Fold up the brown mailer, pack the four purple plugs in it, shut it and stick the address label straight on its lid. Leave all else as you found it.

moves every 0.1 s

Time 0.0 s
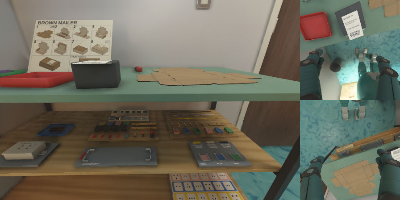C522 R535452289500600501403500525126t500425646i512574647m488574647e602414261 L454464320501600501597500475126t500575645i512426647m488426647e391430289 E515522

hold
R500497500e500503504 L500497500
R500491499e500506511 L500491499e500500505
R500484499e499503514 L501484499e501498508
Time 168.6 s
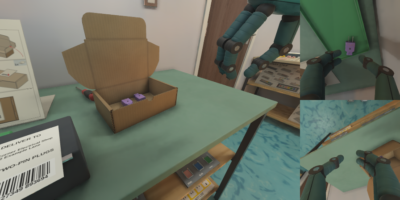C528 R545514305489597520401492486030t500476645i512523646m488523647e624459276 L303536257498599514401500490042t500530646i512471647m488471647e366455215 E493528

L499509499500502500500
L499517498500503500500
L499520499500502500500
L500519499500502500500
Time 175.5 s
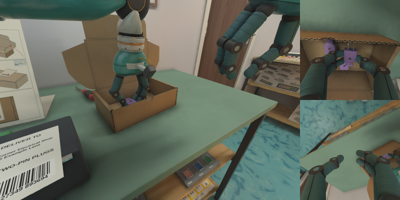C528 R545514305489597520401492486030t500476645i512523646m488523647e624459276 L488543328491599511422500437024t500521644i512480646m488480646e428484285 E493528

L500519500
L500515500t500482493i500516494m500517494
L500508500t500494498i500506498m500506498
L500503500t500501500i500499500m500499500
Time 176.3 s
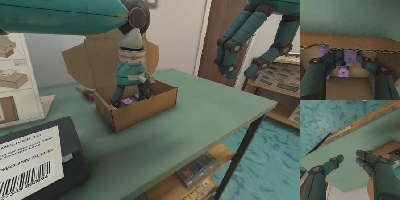C528 R545514305489597520401492486030t500476645i512523646m488523647e624459276 L488548328491599511422500437032t500525645i512476646m488476647e429487284 E493528

Li500498500m500498500
L500497500t500501500i500498500
L500481500m500499500
L500464500t500497500i500504500m500504500
L499459501500502500500m500505500
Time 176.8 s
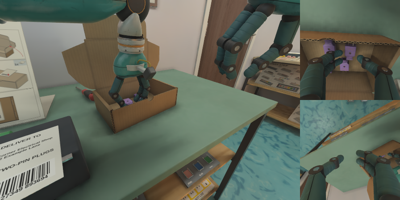C528 R545513305489597520401492486030t500476645i512523646m488523647e624459276 L488540328492599511422501437033t500525645i512475646m488475647e428483285 E493528

L499463500499505500500t500496500e497477504
L497469500500510501500t500496500i500504500m500505500
L495474499500514501500t500496500i500504500m500505500
L494478499500516500500t500496500i500504500m500505500
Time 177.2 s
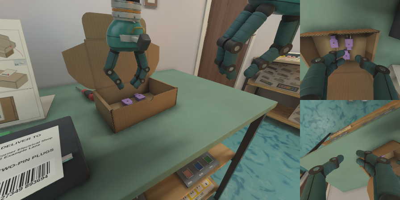C528 R545514305489597520401492486030t500476645i512523646m488523647e624459276 L487526328492599513414500449022t500520645i512480646m488481647e426475286 E493528

L494480499500518500500t500496500i500504500m500505500
L494482499501518500500t500496500i500504500m500505500
L494482499501518500500t500496500i500504500m500505500
L494481499500519500500t500496500i500504500m500505500
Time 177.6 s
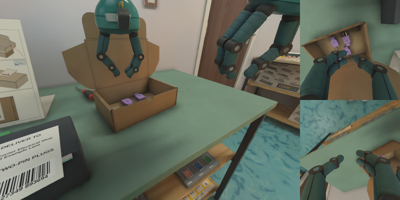C528 R545513305489597520401492486030t500476645i512523646m488523647e624459276 L484517327496599516404500474012t500515645i512485646m488487647e421470285 E493528

L494481499500519500500t500496500i500504500m500505500
L494481499500518500500t500496500i500504500m500505500
L494483499501517500500t500496500i500504500m500505500
L496489500501511500500t500496501i500504501m500505500
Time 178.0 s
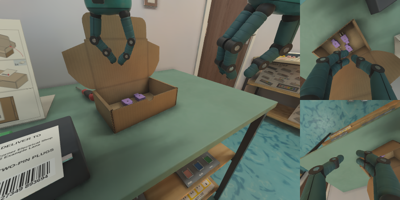C528 R545513305489597520401492486030t500476645i512523646m488523647e624459276 L482510327500599517400500498004t500511645i512489646m488492647e416466284 E493528

Lt500496501i500504501
Lt500496500i500505500
Lt500496498i500504498m500504498
Lt500487493i500511495m500510495
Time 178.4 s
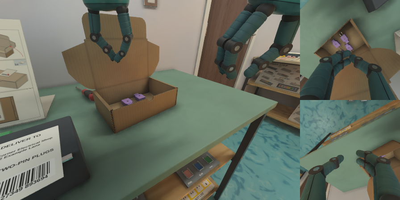C528 R545514305489597520401492486030t500476645i512523646m488523647e624459276 L481508327501598518400500505000t500506645i512494647m488496647e416466283 E493528

Lt500478487i500517491m500518491 B500498502
Lt500476485i500518490m500519489 B499494505
L501500500t500484491i500512494m500514493 B499490509
Lt500492495i500506497m500508496 B499487513
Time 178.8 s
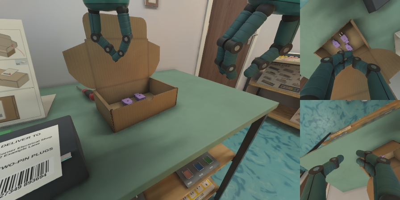C528 R545513305489597520401492486030t500476645i512523646m488523647e624459276 L481508327501598518400500505000t500502643i512498645m488499645e416466283 E493528

Lt500498499i500501500m500503499 B499483516
Lt500503501i500497501m500499501 B498480519
Lm500499500 B498477522
Lt500501500 B498474526
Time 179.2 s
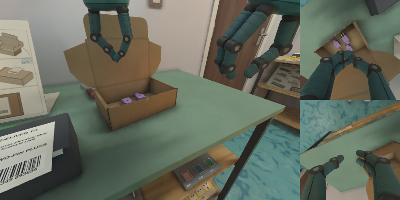C528 R545513305489597520401492486030t500476645i512523646m488523647e624459276 L481508327501598518400500505000t500505644i512496646m488497646e416466283 E493528

B497471528
B497468530
B497466532
Li500501500 B497465534
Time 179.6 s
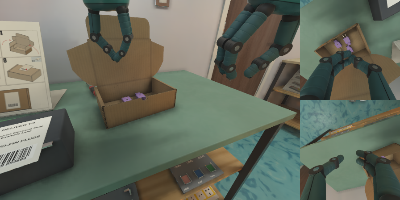C528 R545513305489597520401492486030t500476645i512523646m488523647e624459277 L481508327501598518400500505000t500505644i512495646m488497646e416466283 E493528

B497464535
B498463536
B498462536
B497461537
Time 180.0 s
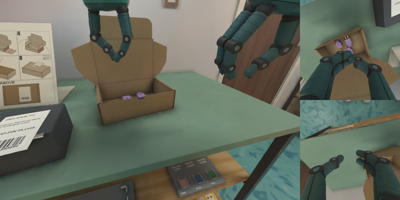C528 R545513305489597520401492486030t500476645i512523646m488523647e624459276 L481508327501598518400500505000t500505644i512496646m488497646e416466283 E493528

B497462537
B497463536
B497464534
B497465533
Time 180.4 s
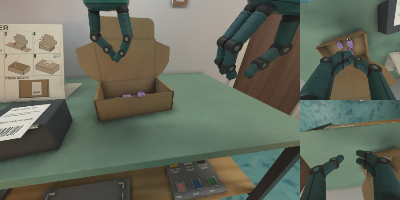C528 R545513305489597520401492486030t500476645i512523646m488523647e624459277 L481508327501598518400500505000t500505644i512496646m488497646e416466283 E493528

B498467532
B498470529
B498472527
B498475524
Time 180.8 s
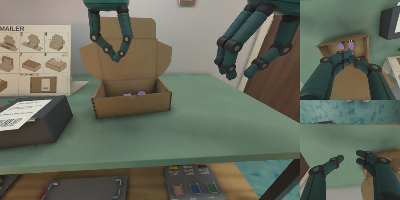C528 R545514305489597520401492486030t500476645i512523646m488523647e624459276 L481508327501598518400500505000t500505644i512496646m488497646e416466283 E493528

B498478522
B498481518
B498484515
B499488511
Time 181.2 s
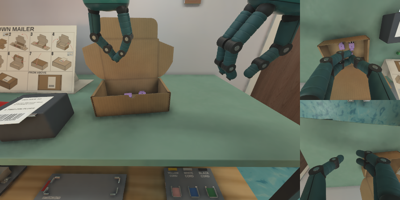C528 R545514305489597520401492486030t500476645i512523646m488523647e624459276 L481508327501598518400500505000t500505644i512496646m488497646e416466283 E493528

B499492508
B499496504
hold
hold
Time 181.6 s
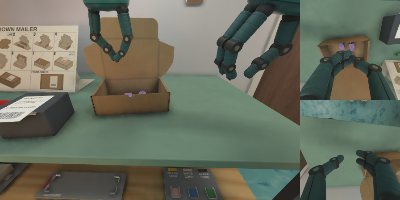C528 R545513305489597520401492486030t500476645i512523646m488523647e624459276 L481508327501598518400500505000t500505644i512496646m488497646e416466283 E493528

hold
hold
hold
R498497511502492501500 L500491505501507502500
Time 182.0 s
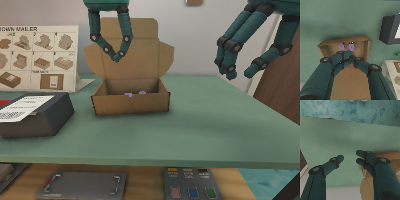C528 R545513306489597520402492485030t500476645i512523646m488523647e624459276 L481508327501598518400500506000t500505644i512496646m488497646e416466283 E493528

R495495523503485503500 L500483510502515505500
R495494528504482503500 L500480512502518506500
R495495528504481503500 L500481513501517506500t500499500
R494494527504482503500 L500480513501517506500
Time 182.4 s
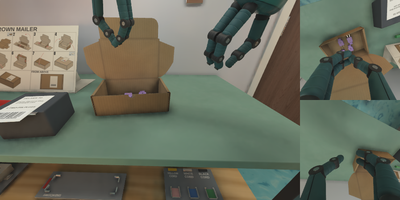C528 R542511318479595521410489458030t500476645i512523646m488523647e624460277 L481499333497598521406490531000t500505644i512496646m488497646e419460285 E493528

R494494527504482503500 L500480512502518506500
R495494527505482503500 L500480512502518506500m500501500
R495494527505482504500 L500480512502517506500
R495494527504482504500 L500480512502517505500
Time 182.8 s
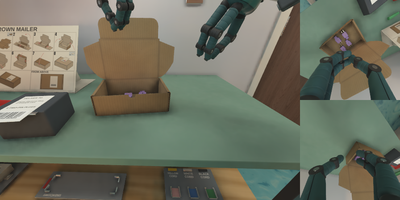C528 R539508330468593520425488435030t500476645i512523646m488523647e622462279 L481490338494597525419481555000t500505644i512496646m488497646e423454285 E493528

R495494527504481503500 L500480512502517505500
R494495528505481503500 L500480512502517506500
R495494528505482503500 L500480512502517506500
R495494527504482503500 L500481513502518506500
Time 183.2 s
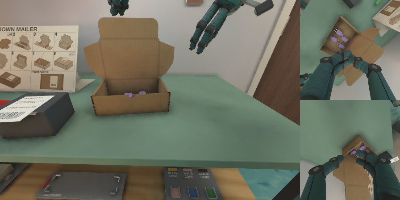C528 R537505342459590515447490416030t500476645i512523646m488523647e617466284 L481481343493595529438473573000t500505644i512496646m488497646e427448285 E493528

R495494527504482503500e484503514 L499484514502518505500
R494494528505482503500e482502514 L500488517502517505500
R494494528505482503500 L501493521502517505500
R495493528505482503500 L501496523502518505500
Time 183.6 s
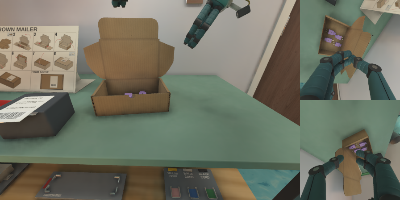C528 R534503354452587508473494404030t500476645i512523646m488523647e609467290 L481476352493594534462467586000t500505644i512496646m488497646e431445286 E493528

R495495528505482503500 L500501525501518505500
R494494528505482503500 L501501526502518505500
R494494528504482502500 L501501524502516505500
R495494526504484502500 L500501515501510503500
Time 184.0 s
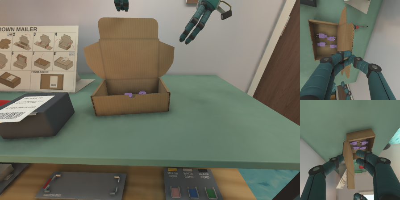C528 R532500364447585500497498400030t500476645i512523646m488523647e594467298 L481477361495593536485463592000t500505644i512496646m488497646e437445287 E493528

R496495524504485502500
R497497517504489502500
R498498507
hold
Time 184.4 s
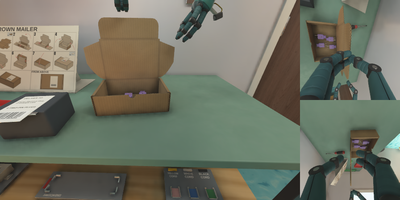C528 R530499371445583495513503401030t500476645i512523646m488523647e580464302 L481477363495593537488463592000t500505644i512496646m488497646e438445287 E493528

hold
hold
L500505503500501500500
L500510506
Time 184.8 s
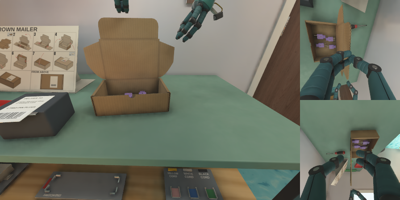C528 R530499371445584496513503401030t500476645i512523646m488523647e581464302 L481478364496593537488463592000t500505644i512496646m488497646e438446287 E493528

L501511505
L501509504
L500509502
L500508499
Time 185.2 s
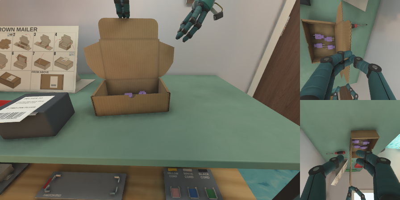C528 R530499371445584496513503401030t500476645i512523646m488523647e581464302 L481481365496593538488462592000t500505644i512497645m488498645e439448287 E493528

L501508494
L501508490t500499499m500498501
L501508488
L501509487e488501499
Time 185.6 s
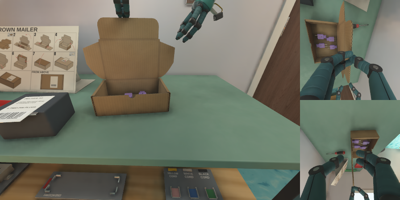C528 R530499371445584496513503401030t500476645i512523646m488523647e581464303 L482482361496592538488461592000t500507644i512499644m488501644e435448287 E493528

L502510486m500496502
L502511486t500498499
L501513487t500488494i500504499m500503499
L501516487t500478487i500511494m500511494
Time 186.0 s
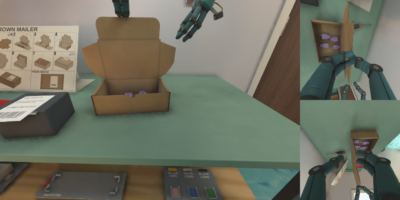C528 R530499371445584496513503401030t500476645i512523646m488523647e581464303 L483483354496592539488461591000t500507644i512501643m488502643e430448287 E493528

L501519489t500473483i500515492m500515492
L501522492
L500525495m500516491
L500525498t500474484m500517491
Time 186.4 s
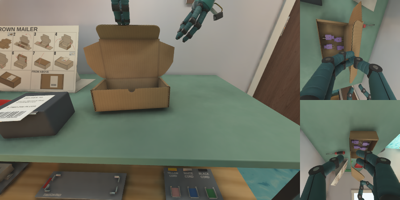C528 R530499371445584495513503401030t500476645i512523646m488523647e581464303 L483489351496592538489462592000t500504643i512502643m488502643e427451286 E493528

R500499502 L500520498t500476486i500513493m500516492
L500517496t500480489i500510494m500514493
L500518496t500484492i500507496m500511495
L500518498t500488494i500505497m500508496
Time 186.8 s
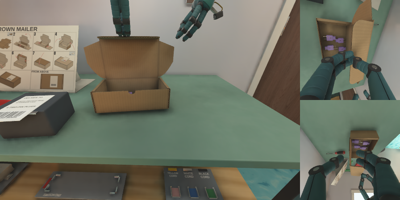C528 R530498371445584496513503401030t500476645i512523646m488523647e581464303 L483495349496593537489462592000t500503643i512500644m488501645e425455286 E493528

L500518499t500492497i500503499m500506498
L500518499t500492496m500505497
L500512500t500491495i500505498
Lt500490495m500506497
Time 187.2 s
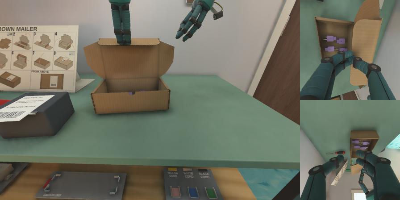C528 R530498371445584496513503401030t500476645i512523646m488523647e581464303 L483501349496593537488462592000t500503644i512499645m488500645e425458286 E493528

Lt500489494i500507497m500507496
Lt500488494m500508496
R500501500 L499500500
R497505499 L496489496499501497500t500496497i500500499m500501499
R495508498499500500500 L491477493497501494500t500511500i500487501m500487501
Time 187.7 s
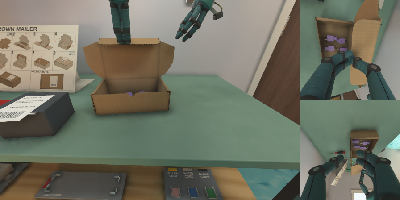C528 R530499371445584496513503401030t500476645i512523646m488523647e581464302 L483499348497593537488463592000t500503644i512498645m488499645e423457286 E493528

R493510497 L487472492496501493500t500521502i500481502m500478502
R493509497499501500500 L485474492496502492500t500521502i500480502m500480502
R497506498 L477479495495502491500t500516501m500486501
L467484498494502489500t500506500e470498486
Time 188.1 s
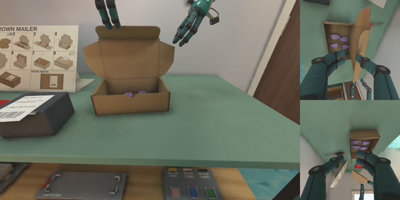C528 R527503370445584495512502401030t500476645i512523646m488523647e581467302 L476488345510595531487470595027t500524645i512479646m488479647e414454282 E493528

L457491501494502487500t500501500
L451496503493502486500t500498500m500499500
L449502507492503486500
L452503511493503486500
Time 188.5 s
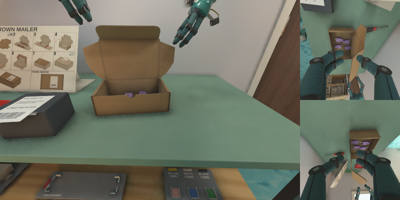C528 R527503370445584495512502401030t500476645i512523646m488523647e581467302 L456485346530593521486483597031t500525645i512477646m488476647e401458275 E493528

L459510518493502486500
L465516524494502487500
L476520526495502489500
L485522524496502492500
